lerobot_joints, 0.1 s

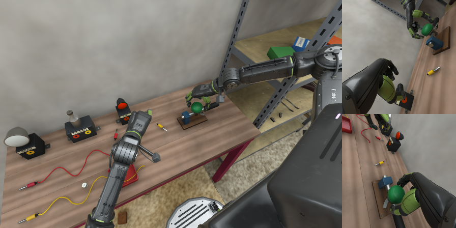R joints 123 48 -137 109 91 -29 20, 498 -183 104, 0 -1 -100, 78 62 -1, 64, tips 15 8 124, 23 86 125, 7 86 125, -10 40 66, -22 39 60. L joints 33 38 -35 119 38 -47 -8, 530 87 128, 61 -17 -77, -43 75 -51, 16, tips 17 -25 107, 17 -69 108, 6 -43 75, -10 -40 66, -21 -39 59. Torso joints 358. Base. Camera 108 217 737, 51 -33 -79, -51 -86 2
{"right_j1.pos": 122.7, "right_j2.pos": 48.1, "right_j3.pos": -136.7, "right_j4.pos": 109.2, "right_j5.pos": 91.5, "right_j6.pos": -28.5, "right_j7.pos": 20.1, "right_grip.pos": 66, "right_thumb_x.pos": 14.7, "right_thumb_y.pos": 7.5, "right_thumb_z.pos": 124.3, "right_index_x.pos": 23.4, "right_index_y.pos": 86.0, "right_index_z.pos": 125.1, "right_middle_x.pos": 6.7, "right_middle_y.pos": 86.3, "right_middle_z.pos": 125.2, "right_ring_x.pos": -10.0, "right_ring_y.pos": 40.0, "right_ring_z.pos": 65.8, "right_little_x.pos": -21.5, "right_little_y.pos": 39.1, "right_little_z.pos": 59.6, "left_j1.pos": 33.0, "left_j2.pos": 37.8, "left_j3.pos": -35.0, "left_j4.pos": 119.1, "left_j5.pos": 38.1, "left_j6.pos": -46.7, "left_j7.pos": -7.8, "left_grip.pos": 17, "left_thumb_x.pos": 16.5, "left_thumb_y.pos": -25.2, "left_thumb_z.pos": 106.6, "left_index_x.pos": 17.3, "left_index_y.pos": -69.1, "left_index_z.pos": 108.1, "left_middle_x.pos": 6.1, "left_middle_y.pos": -43.3, "left_middle_z.pos": 74.5, "left_ring_x.pos": -9.9, "left_ring_y.pos": -40.1, "left_ring_z.pos": 66.4, "left_little_x.pos": -20.8, "left_little_y.pos": -39.4, "left_little_z.pos": 59.4, "t1.pos": 358.2, "forward.pos": 0.0, "left.pos": 0.0, "turn_left.pos": 0.0}

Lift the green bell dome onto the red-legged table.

{"right_j1.pos": 120.1, "right_j2.pos": 48.7, "right_j3.pos": -132.0, "right_j4.pos": 113.6, "right_j5.pos": 70.6, "right_j6.pos": -38.0, "right_j7.pos": 51.8, "right_grip.pos": 66, "right_thumb_x.pos": 14.8, "right_thumb_y.pos": 7.6, "right_thumb_z.pos": 124.4, "right_index_x.pos": 23.3, "right_index_y.pos": 85.9, "right_index_z.pos": 125.1, "right_middle_x.pos": 6.7, "right_middle_y.pos": 86.1, "right_middle_z.pos": 125.2, "right_ring_x.pos": -10.0, "right_ring_y.pos": 40.0, "right_ring_z.pos": 65.7, "right_little_x.pos": -21.6, "right_little_y.pos": 39.5, "right_little_z.pos": 59.1, "left_j1.pos": 33.0, "left_j2.pos": 37.8, "left_j3.pos": -35.0, "left_j4.pos": 119.0, "left_j5.pos": 38.1, "left_j6.pos": -46.7, "left_j7.pos": -7.8, "left_grip.pos": 17, "left_thumb_x.pos": 16.6, "left_thumb_y.pos": -25.1, "left_thumb_z.pos": 106.6, "left_index_x.pos": 17.0, "left_index_y.pos": -69.6, "left_index_z.pos": 107.6, "left_middle_x.pos": 6.1, "left_middle_y.pos": -43.4, "left_middle_z.pos": 74.9, "left_ring_x.pos": -10.0, "left_ring_y.pos": -40.1, "left_ring_z.pos": 66.6, "left_little_x.pos": -20.5, "left_little_y.pos": -39.5, "left_little_z.pos": 59.4, "t1.pos": 358.3, "forward.pos": -0.1, "left.pos": 0.0, "turn_left.pos": 0.0}
